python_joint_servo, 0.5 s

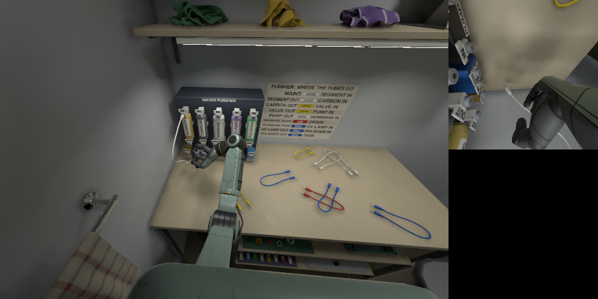R joints 96 40 73 61 -107 146, 246 -658 180, 92 -38 -3, 17 50 -85, 16, tips 22 32 129, 23 81 130, 8 52 89, -14 49 80. Torso joints 572. Base. Head -86 43. Camera 36 -83 758, 5 -73 -68, -100 -7 0
arm.servo_j([1.669, 0.701, 1.282, 1.067, -1.861, 2.554])
arm.gripper.move(0.016)
arm.move_thumb(0.022, 0.032, 0.129)
arm.move_index(0.023, 0.081, 0.130)
arm.move_middle(0.008, 0.052, 0.089)
arm.move_ring(-0.014, 0.049, 0.080)
torso.move(0.572)
base.move(0.000, 0.000, 0.000)
head.move(-1.498, 0.749)

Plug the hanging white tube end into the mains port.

arm.servo_j([1.688, 0.673, 1.083, 1.120, -1.862, 2.598])
arm.move_thumb(0.022, 0.031, 0.129)
arm.move_middle(0.008, 0.052, 0.090)
head.move(-1.497, 0.749)
